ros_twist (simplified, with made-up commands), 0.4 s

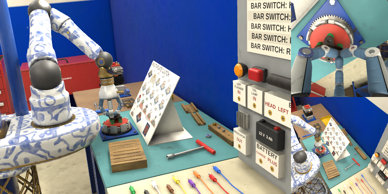R 300 169 883, 1 -1 -100, -94 -35 -1, 6, tips 0 -11 132, 9 5 132, -10 5 133. Base. Camera 104 -1188 1355, 24 93 -28, 96 -28 -9

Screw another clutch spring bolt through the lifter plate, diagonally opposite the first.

twist: {linear: {x: 0.000, y: 0.001, z: 0.002}, angular: {x: 0.00, y: 0.00, z: 0.04}}
gripper: {position: 0.011}
thumb: {thumb_x: 0.000, thumb_y: -0.006, thumb_z: 0.000}
index: {index_x: 0.003, index_y: 0.000, index_z: 0.000}
middle: {middle_x: -0.003, middle_y: 0.000, middle_z: 0.001}
cmd_vel: {linear: {x: 0.000, y: 0.000}, angular: {z: 0.000}}
